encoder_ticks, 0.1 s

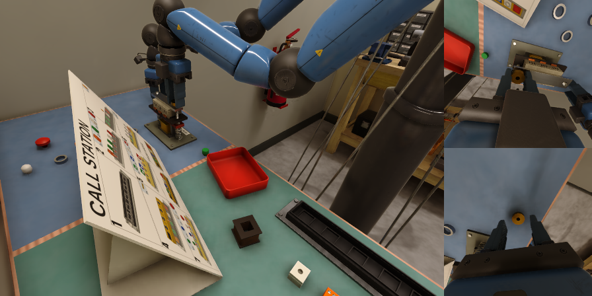R joints 4 37 51 0 -87 -167, 644 -250 44, 1 0 -100, -29 -96 0, 50. L joints -29 30 81 0 -110 75, 538 -38 142, 0 0 -100, 72 -69 0, 28. Torso joints 800. Base. Camera 404 579 440, -1 -80 -60, -100 -2 5
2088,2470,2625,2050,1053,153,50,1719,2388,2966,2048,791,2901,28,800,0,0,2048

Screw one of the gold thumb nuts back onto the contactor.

2088,2471,2622,2050,1054,153,50,1719,2388,2963,2049,795,2588,0,800,0,0,2048
